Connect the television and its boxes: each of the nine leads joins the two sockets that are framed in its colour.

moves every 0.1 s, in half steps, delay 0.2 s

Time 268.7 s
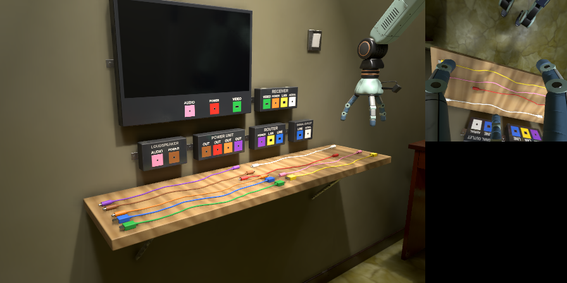C513 R641545542500600500406500466142t500418647i571541647m429541647e664429478

hold
B500501501
B501504502
B503509505
B504514507
B505518509
B506522512
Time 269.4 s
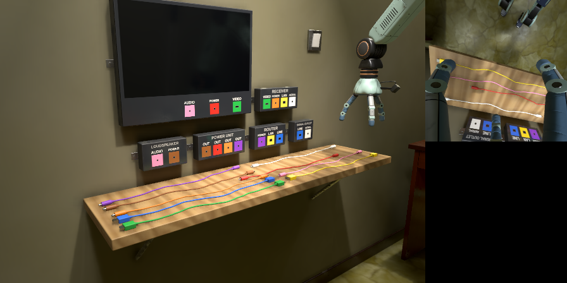C513 R639545542500600500406500465142t500418647i571541647m429541647e662429478

B507526514
B507529515
B508532517
B509534518
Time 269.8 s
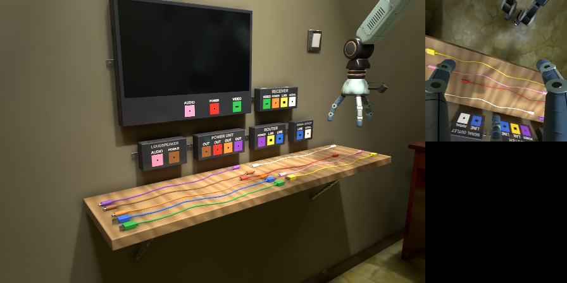C513 R626545540500600500408500462142t500418647i571541647m429541647e651429476

B509536519
B509537520
B509537520
B510537519
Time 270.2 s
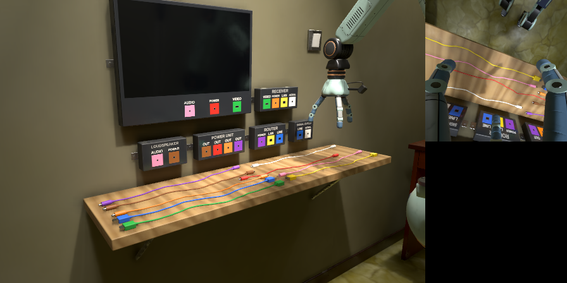C513 R606545535500600500410500457142t500418647i571541647m429541647e634429473

B510537519
B509535519
B508534519
B508532517
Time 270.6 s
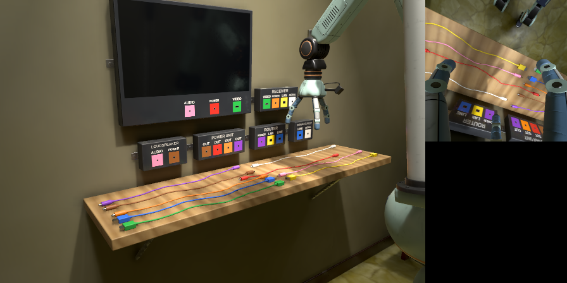C513 R583545529500600500413500452142t500418647i571541647m429541647e616429469

B508530515
B507527514
B506523513
B505518510
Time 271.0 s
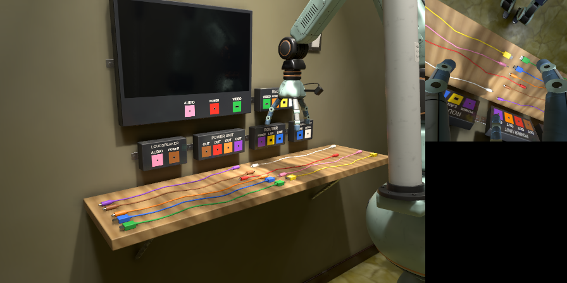C513 R565545522500600500415500447142t500418647i571541647m429541647e601429464

B504514507
B503511505
B502506504
hold
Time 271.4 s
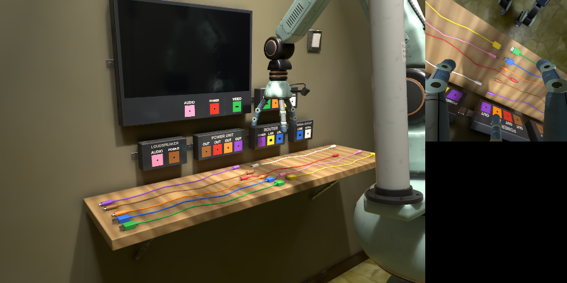C513 R554545518500600500417500444142t500418647i571541647m429541647e591429461

hold
hold
hold
hold
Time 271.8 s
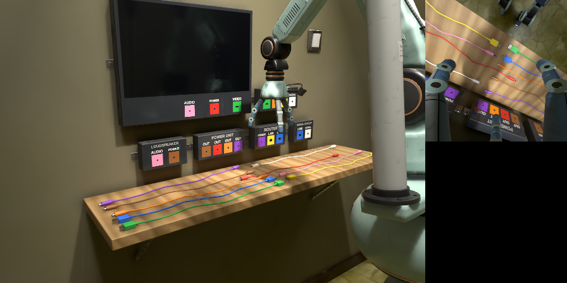C513 R552545517500600500417500444142t500418647i571541647m429541647e589429461

hold
hold
R500496500
R498482502e500482500
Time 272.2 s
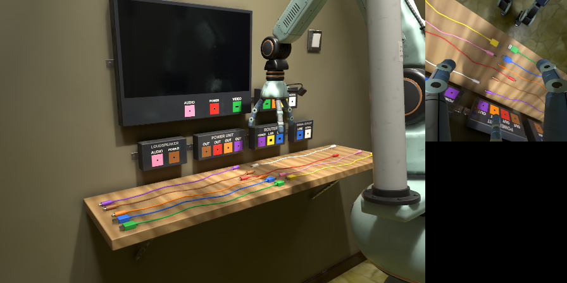C513 R552545517500600500417500444142t500418647i571541647m429541647e589429461

R498462504e498462502
R496452504e498448502
R498458502500500500500e496448504
R500470500e493452509
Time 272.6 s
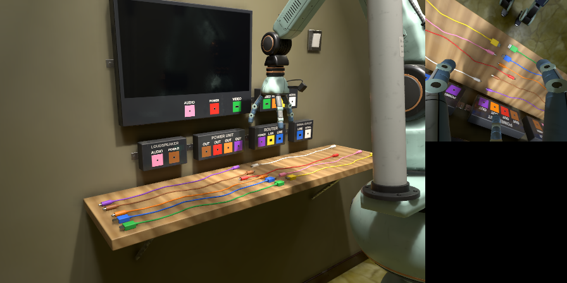C513 R551540518500600501417500444142t500418647i571541647m429541647e590425460

R504488496e493470511
R503502494
hold
R504498496500500500500
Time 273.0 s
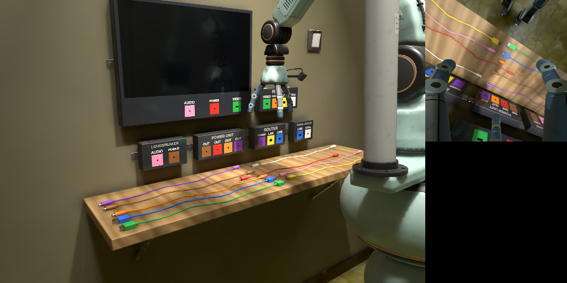C513 R551533518500600501417500444142t500418647i571541647m429541647e589415462

hold
Rt500501500i499499500m501499500
Rt500505500i493496501m507496501
Rt500523506i477487506m523487506
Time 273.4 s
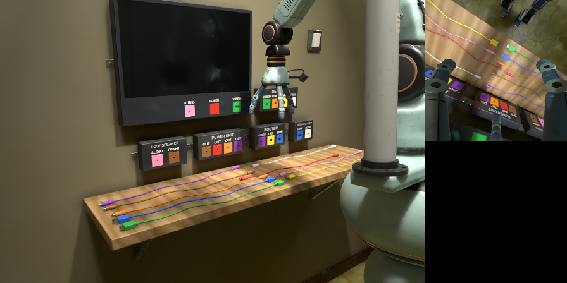C513 R552534517500600501417500444142t500418647i571541647m429541647e589416462

Rt500538507i474485505m526485505
Rt500538504i475485503m525485503
Rt500542497i475486500m525486500
Rt500543487i480488497m520488497
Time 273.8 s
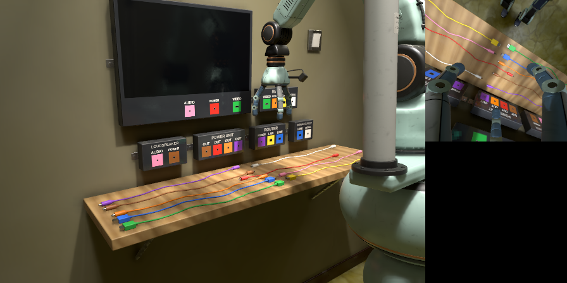C513 R552534517500600501417500444106t500439652i553531651m447531651e589416462

Rt500541481i484491496m516491496
Rt500537473i489494496m511494496
Rt500530469i494497497m506497497
Rt500523473
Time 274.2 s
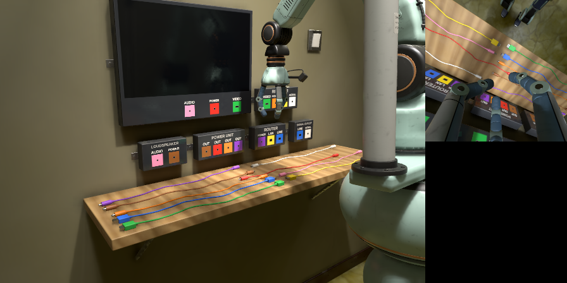C513 R552534517500600501417500444030t500494642i527515650m473515650e589415462

Rt500514482
Rt500506488
hold
R493512493504500500500t500500495
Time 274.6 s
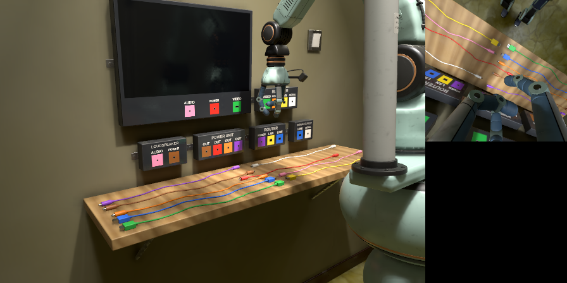C513 R552534517500600501417500444035t500527609i521512647m479512647e589415462

R486534479512498499500t500499497
R486556465520498498500t500499498
R493566454526500499500
R498576456523500510500
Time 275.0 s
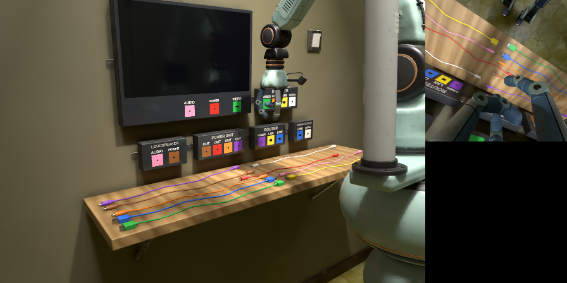C513 R550537515500600505418503443035t500528601i521512647m479512647e587416462

R501584470512498523500
R505584487507498531500
R506574503505498534500t500500501
R509560511503498534500t500501501
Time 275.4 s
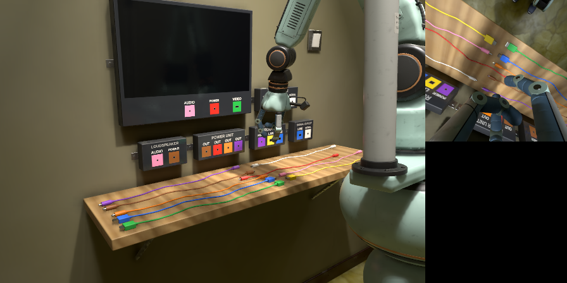C513 R549554507493598520418505444035t500528600i521512647m479512647e582418463

R511552511500498536500t500501502
R509534505491498531500
R506522499480498526500
R504512500476496520500
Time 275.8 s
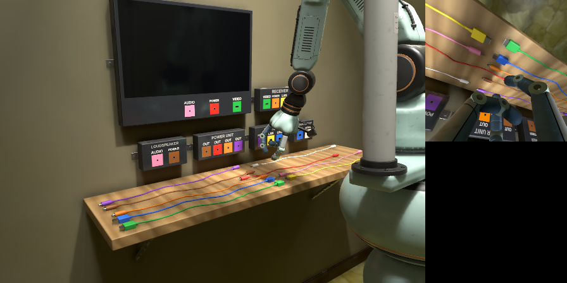C513 R550568509468592521420486442036t500528602i521512647m479512647e580426478

R504508504475492515500
R508502515475490511500
R511500527475490511500
R520498540473490509500
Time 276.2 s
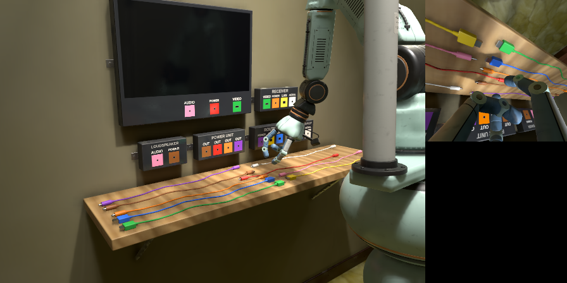C513 R550571508453588505425464444036t500529603i521512647m479512647e585431488

R531498551470488505500
R548512554470488499500
R557534551471488495500
R550548537477490492500
